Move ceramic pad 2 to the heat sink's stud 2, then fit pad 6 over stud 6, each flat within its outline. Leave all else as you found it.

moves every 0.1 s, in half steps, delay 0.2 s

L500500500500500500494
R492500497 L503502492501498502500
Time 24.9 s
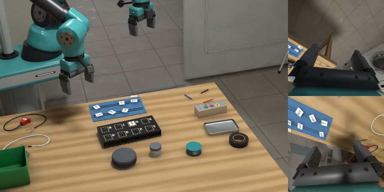C530 R428703620500600500432500427094 L486692716501600500568500573094

R479498494 L508504480499494503491
R464496491 L514510455501486506500
R452496488 L519516429501478511495
R439496485 L515522404503474514500
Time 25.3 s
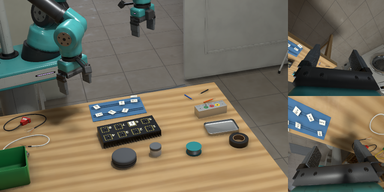C530 R424703619500600500432500427094 L488693711498600500564501577082

R433496486 L506522386502470517494
R430496483 L498524377502470519500
R432494484 L492526375502470519495
R439494485 L488526375504470518500
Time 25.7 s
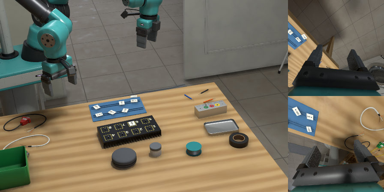C530 R410702616500600500432500427094 L490698687486599500545507589071

R449496487 L486526376504472518494
R462498490 L484526376502472519500
R472498493 L483526375502470519495
R483498497 L484526376503468521500
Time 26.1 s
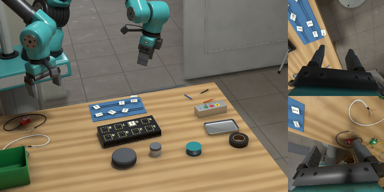C530 R399701613500600500432500427094 L487704659472596498523509597060

R493500499 L486526376503468521494
L486526376502470519500
L481526374502470519500
L478528377502470521500
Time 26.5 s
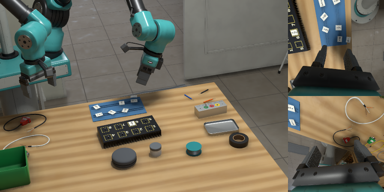C530 R396701612500600500432500427094 L483709632459591493499507600049

L473528380502472523500
L469526391502476521500
L464522408500482518500
L470516434500488513500
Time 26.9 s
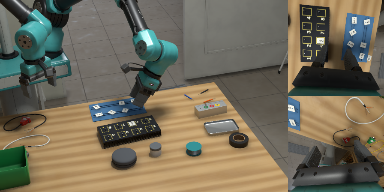C530 R396701612500600500432500427094 L477715606446583485478503597049

L480510459500492509500
L489506478501496506500
hold
L500504500
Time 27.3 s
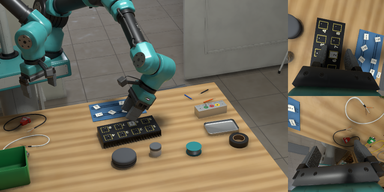C530 R396701612500600500432500427094 L472718595441579483471500596049

hold
hold
hold
hold
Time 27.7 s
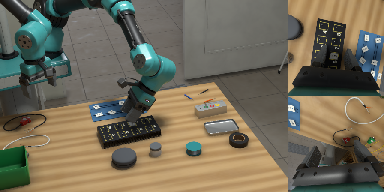C530 R396701612500600500432500427094 L472718595441579483471500596049

L500512500497498499497
L500526500496498497497
L500526500497498499497
L500518500500500500497
L502510499
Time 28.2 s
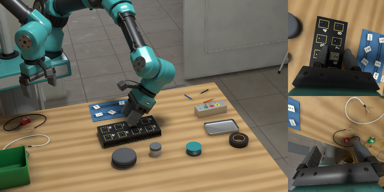C530 R396701612500600500432500427094 L472722595442579480470502595046

L500506500500500500497
L500504500
L500502500500500500497
hold
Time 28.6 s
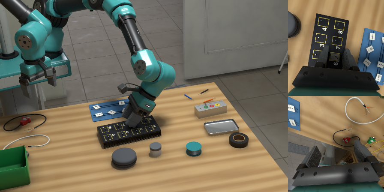C530 R396701612500600500432500427094 L472724595442579481470501595040

L500500500499500498497
hold
L500500500500500500497
hold
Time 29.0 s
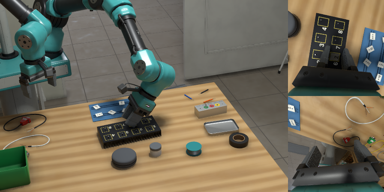C530 R396701612500600500432500427094 L472724595442579481470502595034

L500500500500500500497
hold
L500500500500500500497
hold
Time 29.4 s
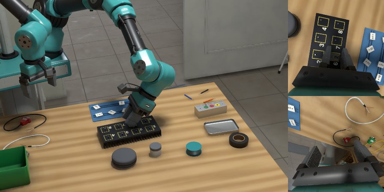C530 R396701612500600500432500427094 L472724595442579481470502595028

L500500500500500500497
hold
L500500500500500500497
L500500500500500500497
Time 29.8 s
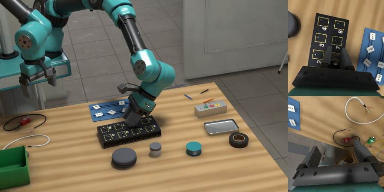C530 R396701612500600500432500427094 L472724595442579481470502595024

L500500500500500500497
L500500500500500500497
L500500500500500500497
L500500500500500500497
L500494500500500500497
L500486500500500500497
L500482500500500500497
L499482498500500500497
L504488489500500500497
L507494479500500500497
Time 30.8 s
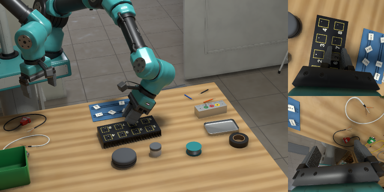C530 R396701612500600500432500427094 L472721595442579481470502595024

L512500461501500502497
L516500450501500502497
L513504458
L508504471
